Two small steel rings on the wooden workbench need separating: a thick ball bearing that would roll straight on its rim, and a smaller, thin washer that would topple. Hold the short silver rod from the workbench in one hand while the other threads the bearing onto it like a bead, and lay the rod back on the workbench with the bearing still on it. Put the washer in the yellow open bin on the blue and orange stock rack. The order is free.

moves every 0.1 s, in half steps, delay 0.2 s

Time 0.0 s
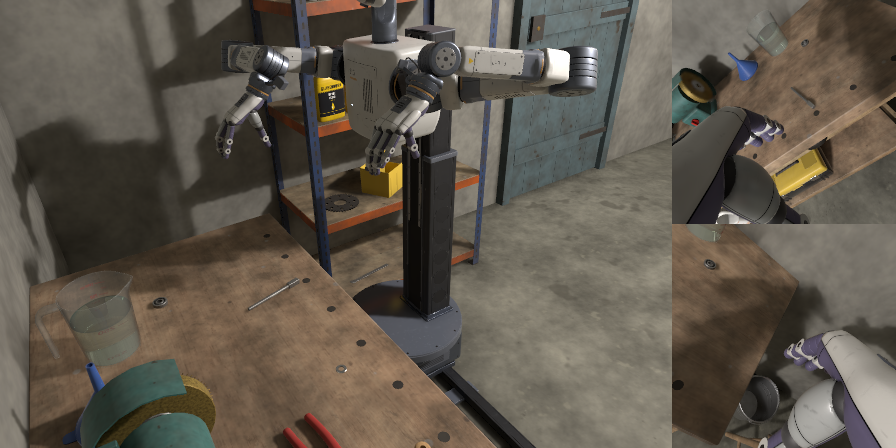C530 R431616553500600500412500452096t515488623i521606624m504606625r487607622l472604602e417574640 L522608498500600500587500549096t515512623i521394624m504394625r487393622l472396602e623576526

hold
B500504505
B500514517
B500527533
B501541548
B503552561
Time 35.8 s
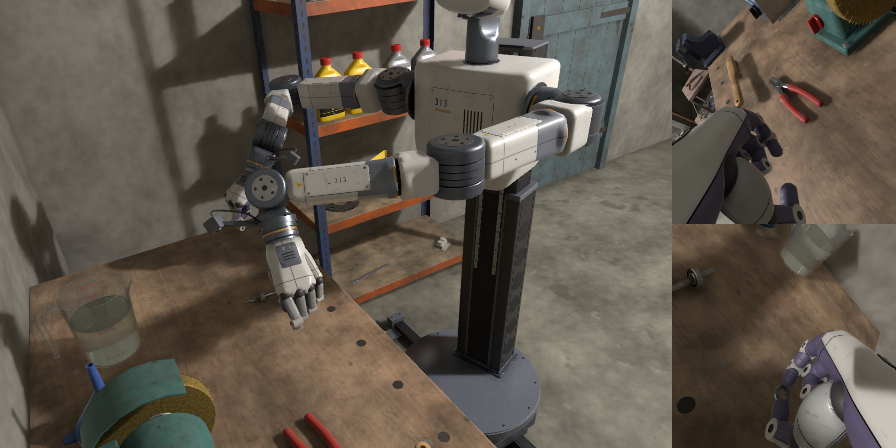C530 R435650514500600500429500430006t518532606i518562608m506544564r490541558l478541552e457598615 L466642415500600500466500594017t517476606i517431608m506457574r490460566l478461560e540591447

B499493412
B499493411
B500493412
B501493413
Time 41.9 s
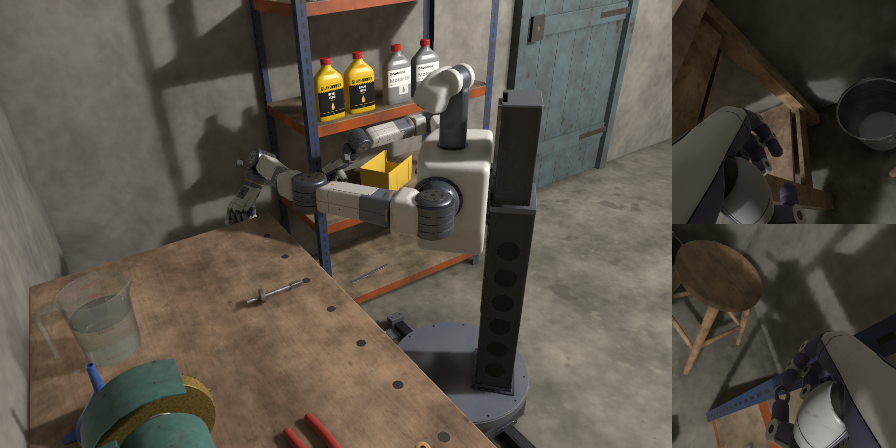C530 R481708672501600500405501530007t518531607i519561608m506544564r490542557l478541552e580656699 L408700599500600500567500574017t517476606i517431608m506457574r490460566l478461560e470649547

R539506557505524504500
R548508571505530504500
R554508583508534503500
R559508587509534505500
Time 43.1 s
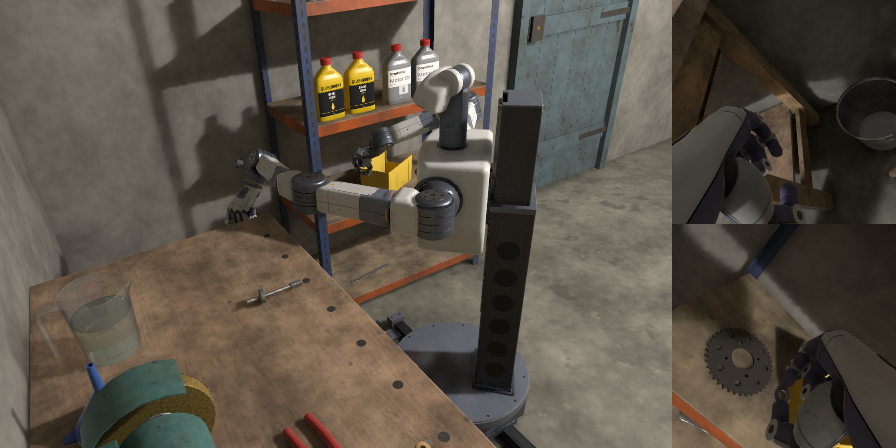C530 R511712717496599515442486580007t518531607i519561608m506544564r490542557l478541552e607645695 L408700599500600500567500574017t517476606i517431608m506457574r490460566l478461560e470649547

R559512587509536505500
R560512588508536503500
R557512589508536503500
R556512587508536506500
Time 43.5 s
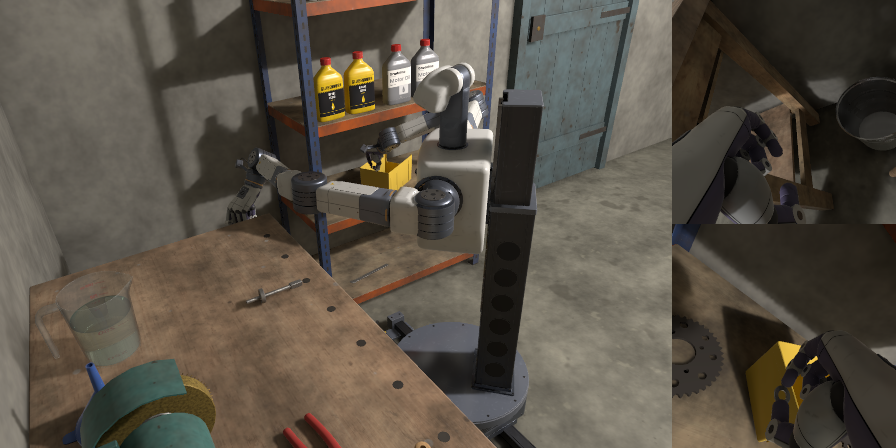C530 R523714736497598521464479591007t518531607i519561608m506544564r490542557l478541552e611643693 L408700599500600500567500574017t517476606i517431608m506457574r490460566l478461560e470648547

R556514587509536505500
R556514585508536503500
R549512574508532503500
R540508562506526505500
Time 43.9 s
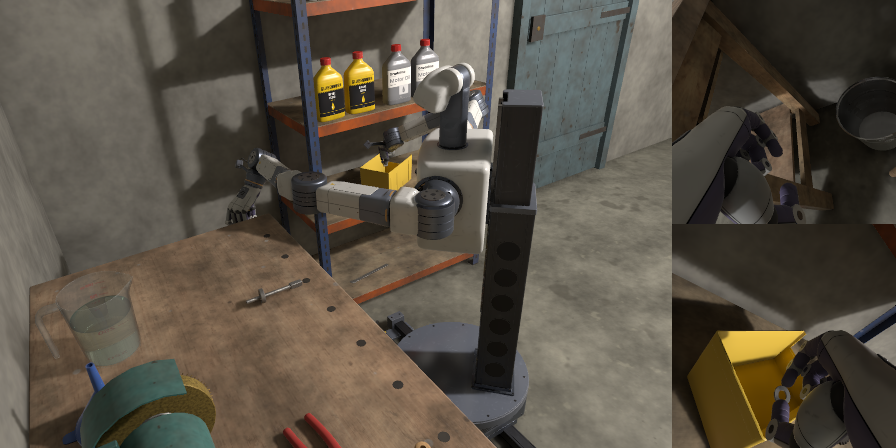C530 R535717754500596527490473596007t518531607i519561608m506544564r490542557l478541552e611643693 L408700599500600500567500574017t517476606i517431608m506457574r490460566l478461560e470648547

R531506548505520504500
R523504536503514502500
R512504520503508500500
hold
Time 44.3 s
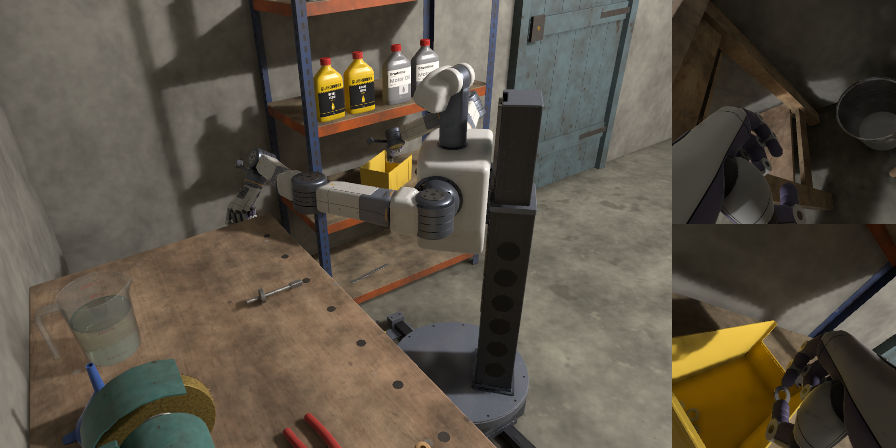C530 R543719766502595530507470595007t518531607i519561608m506544564r490542557l478541552e608644694 L408700599500600500567500574017t517476606i517431608m506457574r490460566l478461560e470648547

hold
hold
R494512511497500500500
R487530526493502499500
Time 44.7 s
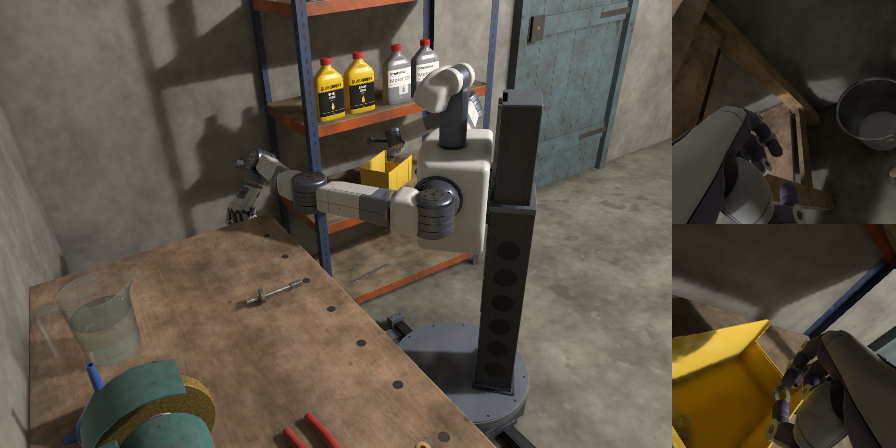C530 R544719768503595531509469595007t518531607i519561608m506544564r490542557l478541552e607645694 L408700599500600500567500574017t517476606i517431608m506457574r490460566l478461560e470648547

R479550542489502501500
R475564551486504502500
R474574556483504502500
R472580555483504502500
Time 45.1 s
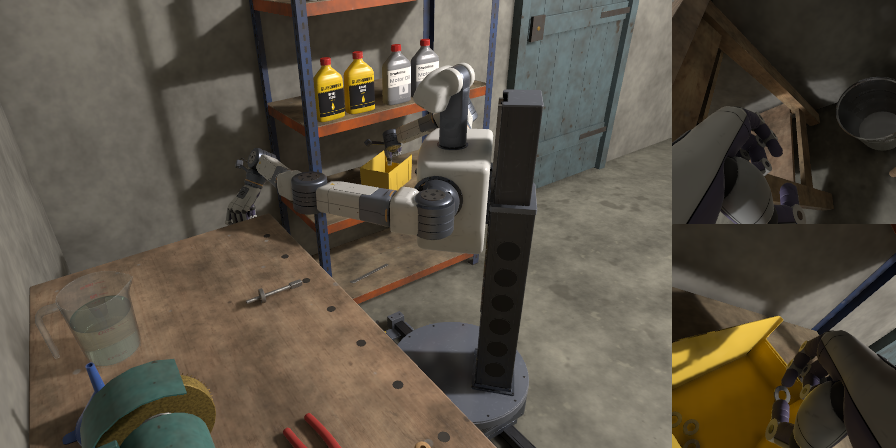C530 R542726774503597525511475596007t518531607i519561608m506544564r490542557l478541552e602648696 L408700599500600500567500574017t517476606i517431608m506457574r490460566l478461560e470648547

R479586542482502504500
R486588527483502502500
R496574515486500502500
R498558506489500501500
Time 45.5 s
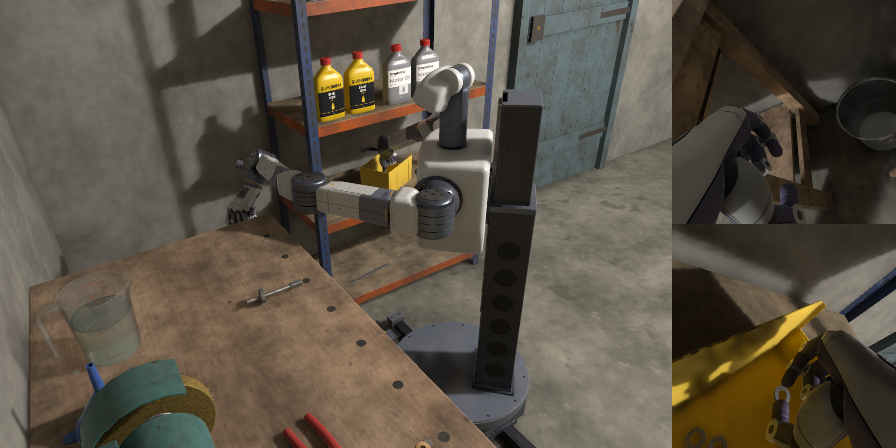C530 R537743783501599512513488598007t518531607i519561608m506544564r490542557l478541552e586659699 L408700599500600500567500574017t517476606i517431608m506457574r490460566l478461560e470648547

R502540501
R500530500496500499500
R502520501497500500500
R500516500497500500500
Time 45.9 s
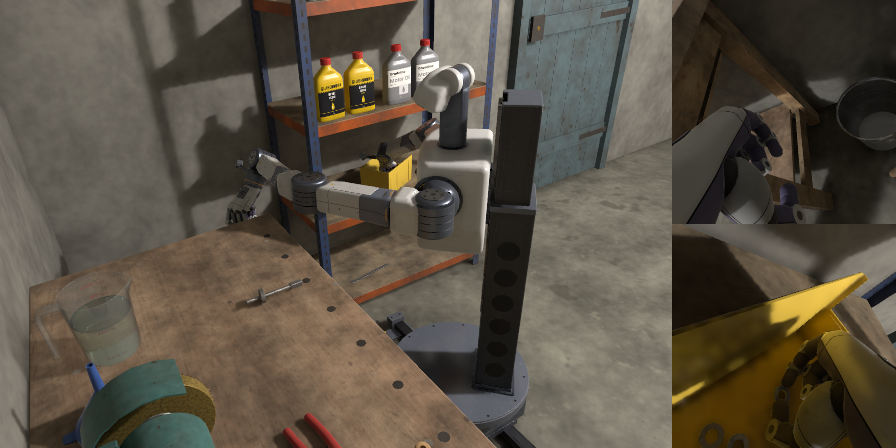C530 R536755784501600505513495599007t518531607i519561608m506544564r490542557l478541552e576668697 L408700599500600500567500574017t517476606i517431608m506457574r490460566l478461560e470648547

R500512500497500500500
R500508500
R500504500
hold
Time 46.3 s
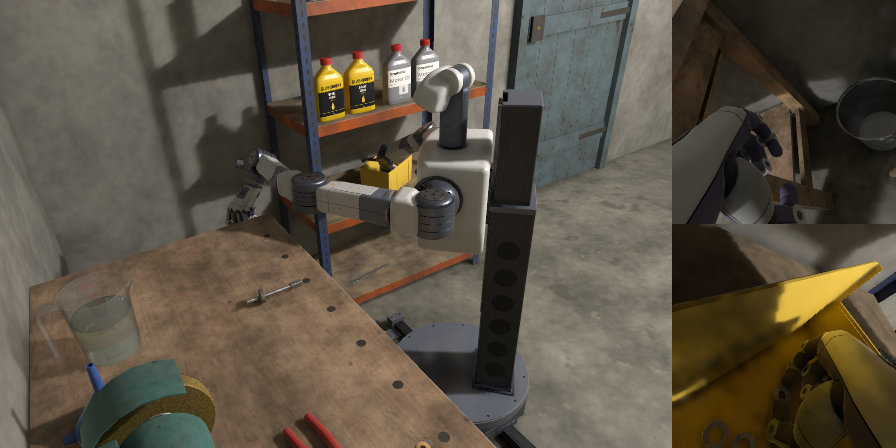C530 R536758784500600502513498599007t518531607i519561608m506544564r490542557l478541552e573671696 L408700599500600500567500574017t517476606i517431608m506457574r490460566l478461560e470648547

hold
Rt500502499i500497499
Rt500500501i500499500
Rt500498500i500502500
Rt500495501i500505500
Rt499490500i499511499m500500502r500500502l500500502
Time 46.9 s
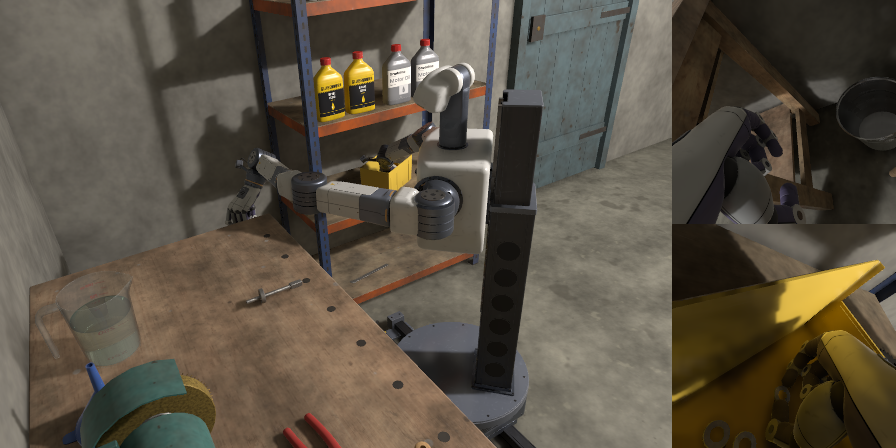C530 R536758784500600502513497599007t518531607i518561608m506544564r490542557l478541552e573672696 L408700599500600500567500574017t517476606i517431608m506457574r490460566l478461560e470648547

Rt499489501m500499506l501498503
Rt499490501i499505500m500499507r500498506l500499503
Rt499494499i499501500m500500506r500499504l501498503
R500494500m500500504r500501503l501498503
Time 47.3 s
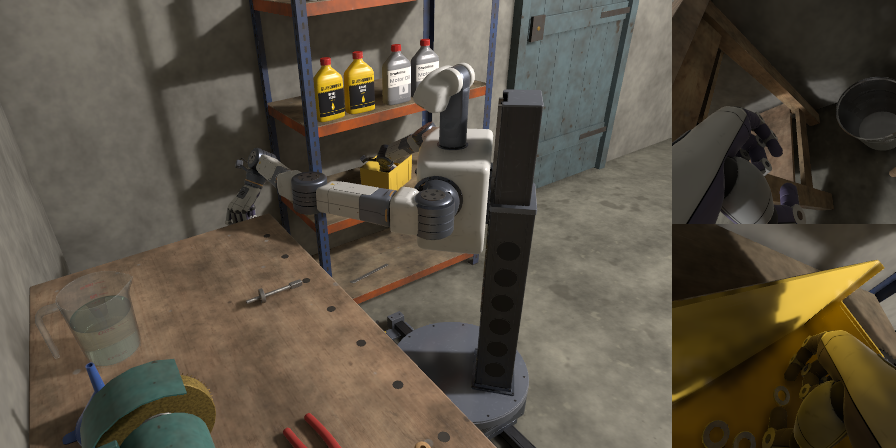C530 R537758784500600502513497599020t517522607i518570608m506544567r490542559l478541553e573672696 L408700599500600500567500574017t517476606i517431608m506457574r490460566l478461560e470648547

R500482500503500500500t500499499r500500502l501499503
R500462500508500499500t500504500r500500502
R500444497511500499500t501505500
R502426494514500498500t500504500r500500502l500500501
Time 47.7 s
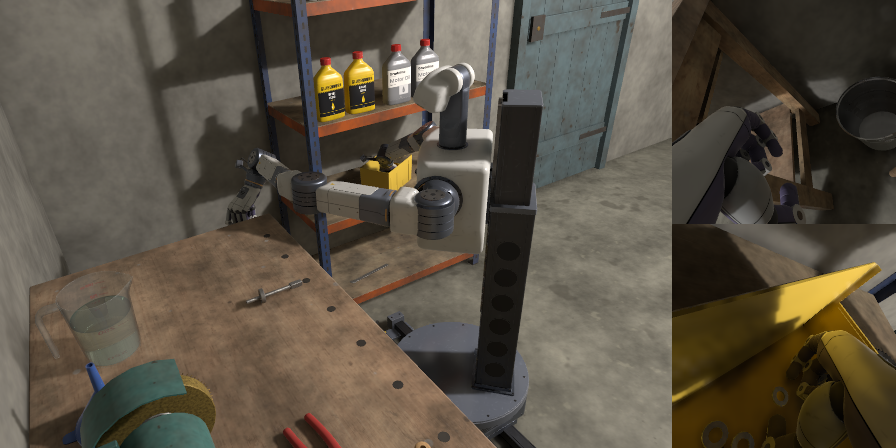C530 R537756784500600503513497599025t516517606i517571608m506543573r490541563l479538557e574670697 L408700599500600500567500574017t517476606i517431608m506457574r490460566l478461560e470648547

R507412485517500498500l500500501
R513406467520498498500t500501500r500499501
R524406447520496498500
R529418441517496498500
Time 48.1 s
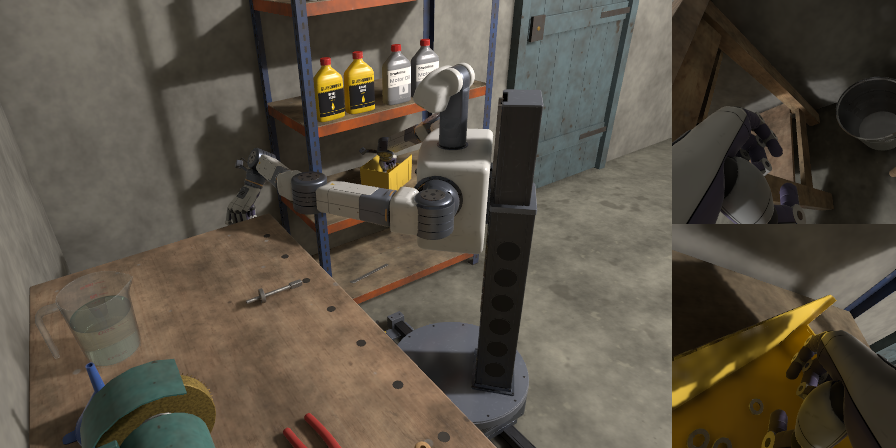C530 R537742783502599513513487598020t516522606i517571608m506543574r490541566l479539559e585660699 L408700599500600500567500574017t517476606i517431608m506457574r490460566l478461560e470648547

R526432444514496498500
R520448455511496499500
R516462464508498499500e543480488
R512476479
